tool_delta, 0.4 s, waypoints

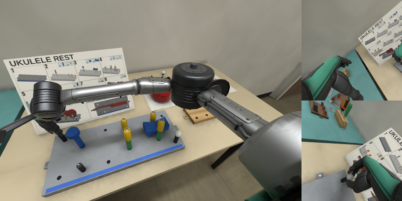R -316 385 240, -1 100 2, -86 -1 50, 15, tips 14 30 124, 23 59 126, 6 61 125, -10 43 56, -22 42 51. L -526 148 139, 1 100 0, 34 0 -94, 96, tips 15 12 123, 21 -106 124, 4 -106 125, -13 -107 122, -28 -104 102. Base. Head -20 36. Camera 473, 3 68 73, 100 -4 0

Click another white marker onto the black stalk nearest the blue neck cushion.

R500500508500500500485t502519494i498488495m500493497r500499500l500500500 L500500499500499500500 B500499500
